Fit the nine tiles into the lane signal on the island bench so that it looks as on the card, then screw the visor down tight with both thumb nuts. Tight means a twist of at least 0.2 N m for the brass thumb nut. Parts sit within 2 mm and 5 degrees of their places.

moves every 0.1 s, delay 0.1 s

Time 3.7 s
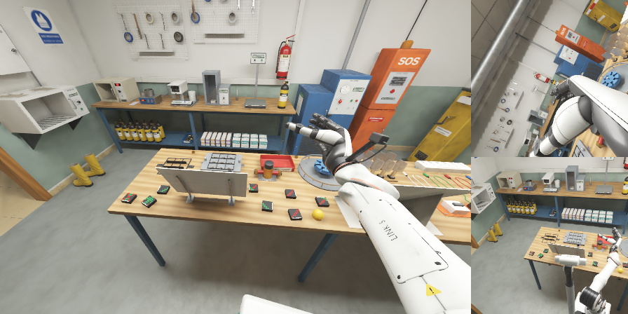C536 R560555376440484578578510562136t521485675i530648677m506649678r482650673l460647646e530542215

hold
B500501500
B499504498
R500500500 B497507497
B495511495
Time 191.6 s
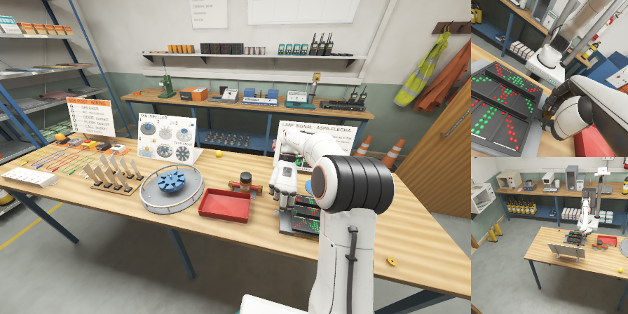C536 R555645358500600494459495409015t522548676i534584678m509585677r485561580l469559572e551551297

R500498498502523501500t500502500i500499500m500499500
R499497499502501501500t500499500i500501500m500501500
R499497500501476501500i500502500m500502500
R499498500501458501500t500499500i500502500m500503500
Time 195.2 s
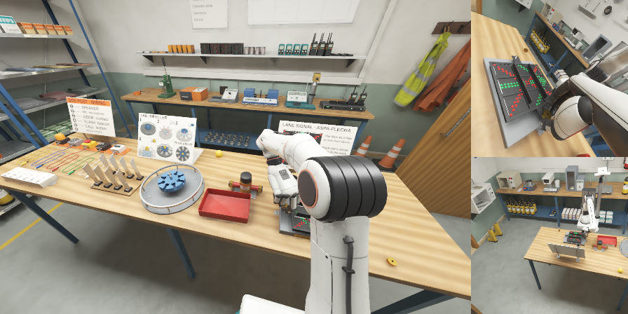C536 R555645358503600495529494404015t522548676i534585678m508585678r486560580l469559572e542549294

R501499499500553501500
R501499498501551501500
R500499498502547501500t500512497i498492498
R500498498501533502500t500505499i499497499m500497499
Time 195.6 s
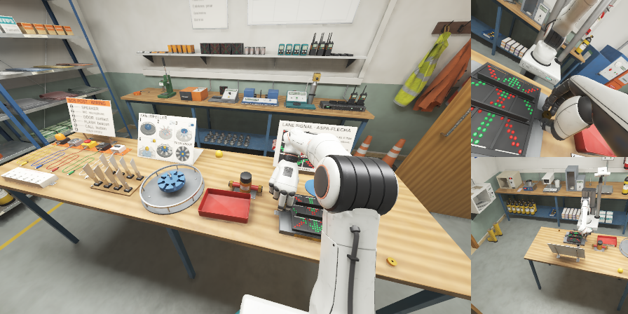C536 R556645358499600494450495413015t522548676i534585678m508584678r485561579l469559572e552551297

R500497499t500501500i500501500m500501500r500499500
R499497499502488501500t500500499i500502500m500502500r500499500
R498497499502466501500t500499500i500502500m500502500
R498498500501452500500t500499499i500502500m500503500r500501500
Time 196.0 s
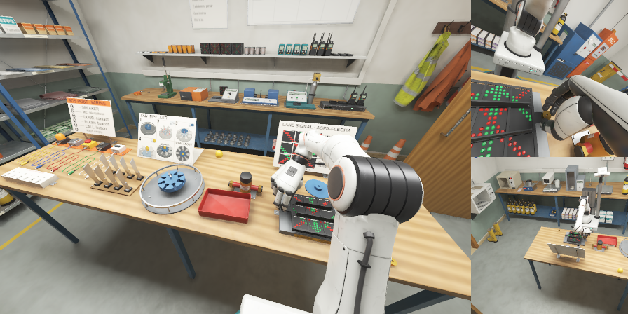C536 R555644358496600495432494427019t522546676i534587678m508585678r486560579l469559572e555549294

R498499500500447499500t500498500i500504500m500504500
R499500499499445499500t499491500i500510500m500510500r500498506l501498505
R499500499499443499500i499510499r500498505l500498504
R500499499499442499500i500506500r500498509l501497508
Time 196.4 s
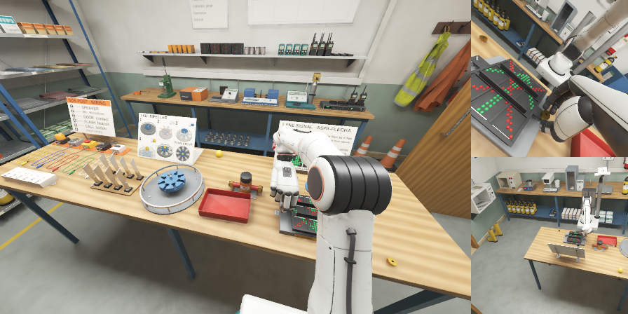C536 R555644359499600496501496400028t522542676i534592678m508591678r486560581l469559573e546550296

R500498498499443498500i500501500r500499507l500499504
R500498498500443498500i500498500m501501500r500499506
R500498498500442499500l500500502
R500497498500442499500i500499500r500500503
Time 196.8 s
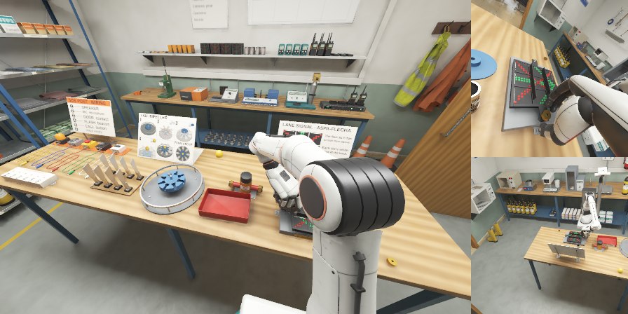C536 R555644358503600497576496435040t521536676i534598678m509597678r486557591l469556580e539543284

R500497498500442499500l501500502
R500498498500445499500l501500502
R501499497501447499500l501500502
R501500497501451500500t500504500i500496500m500495500l501499503
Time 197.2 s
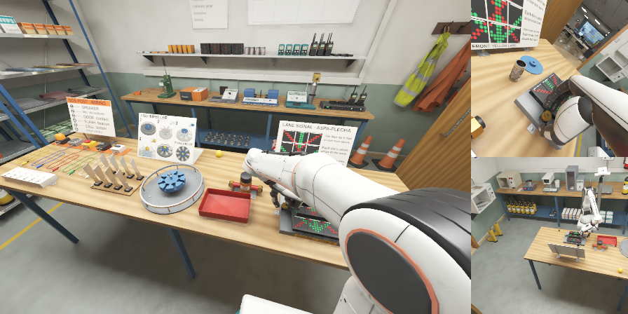C536 R555644358504600499599496514040t521536676i534597678m509597678r486557593l470556582e541536259

R501500497501454500500t500510500i500490500m500489500
R501499498501463500500t500510500i500489500m500488500l500500501
R500499499502480499500t500510500i500490500m500495500
Rt500502500i500495500m500500499
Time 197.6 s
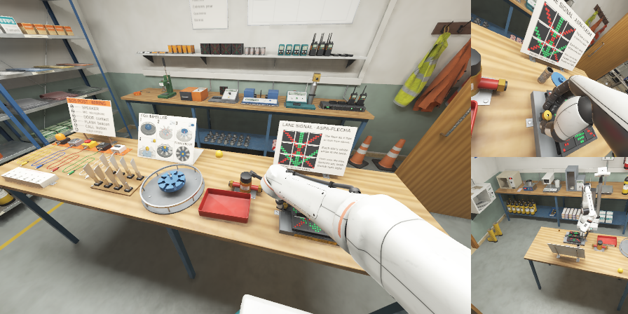C536 R555645358503600502571496571023t521544676i534588678m509588678r486557594l470555585e546535239

Rt500499500i499500500m500497499
Rt501505498i499498499m499493498r500500497l501500498
R501499499500508500500t501510497i499496498m499491497r500500496l501501496
R500499500500526500500t501511497i499495498r500500496
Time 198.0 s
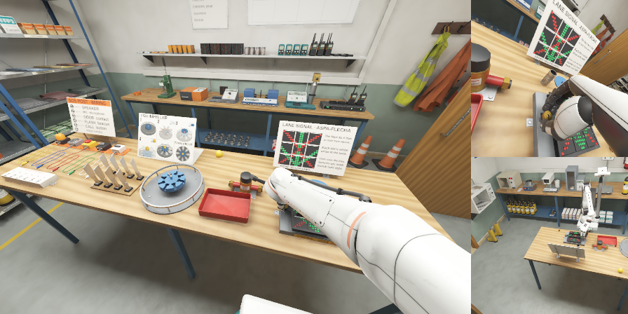C536 R555645358504600504567495574019t521546676i533585678m509587678r486557593l470556584e546535237

R499499501500540500500r500500496l501501496
R499499501500547499500t501511497i499495498r500500496l501501497
R500499501499550499500t502513496i499494498m500492497r500501496l500501497
R500499501499553500500r500501496l500501497
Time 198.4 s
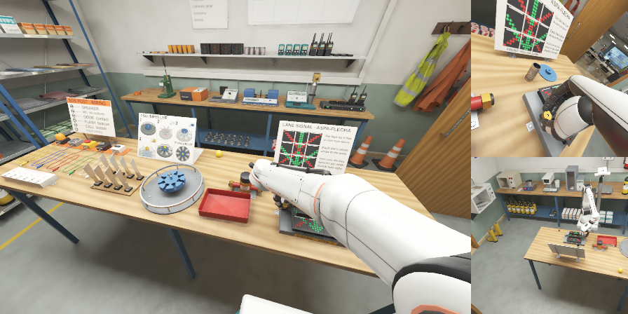C536 R555645358505600503595495530017t521547676i533584677m509586678r486557588l470557579e543535253

R500499501499555500500r500501496l500501497
R500499501499556500500r499501496l500501497
R500500501499556501500t501512496i499493498r499501496l500501497
R501500501499556501500l500501497
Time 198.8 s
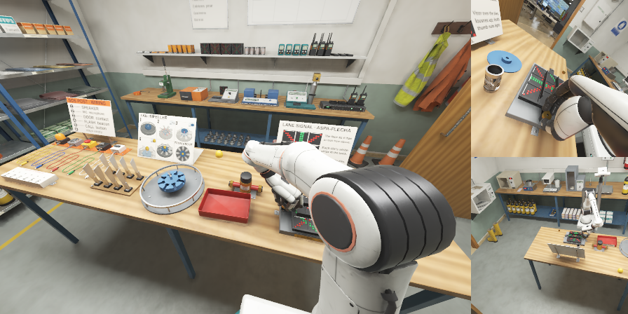C536 R555645358505600499587495450016t522548676i534585677m509586678r486559583l469558575e538541278

R501500500499557501500r500502498
R501500500499556501500
R501499500500555501500
R501499499501555501500
